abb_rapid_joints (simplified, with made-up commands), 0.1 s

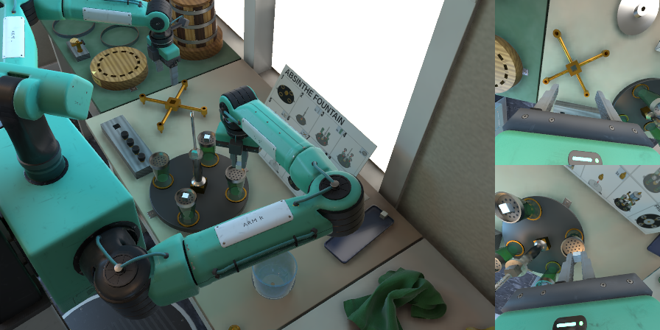R joints 101 22 -98 108 -82 83 -134, 500 -19 166, 0 0 -100, 62 -78 0, 15. L joints 119 65 -122 106 100 -82 37, 545 400 171, 0 0 -100, 0 -100 0, 74. Torso joints 586. Base. Camera -41 -707 1174, 42 50 -76, 78 -63 1
T_ROB_R: MoveAbsJ [101.2,22.4,-98.2,108.2,-81.6,83.2,-133.8], v10, fine, tool0;
T_ROB_R: g_MoveTo 15.0;
T_ROB_L: MoveAbsJ [119.5,64.9,-121.7,106.4,100.1,-82.1,37.2], v10, fine, tool0;
T_ROB_L: g_MoveTo 73.8;
Set_torso [586.5];
Set_base [0.0,0.0,0.0];

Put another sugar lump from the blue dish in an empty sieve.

T_ROB_R: MoveAbsJ [100.2,21.1,-98.6,108.0,-82.5,82.3,-132.5], v150, fine, tool0;
T_ROB_R: g_MoveTo 12.1;
T_ROB_L: MoveAbsJ [119.5,64.9,-121.7,106.4,100.1,-82.1,37.3], v10, fine, tool0;
Set_base [0.0,0.2,0.0];
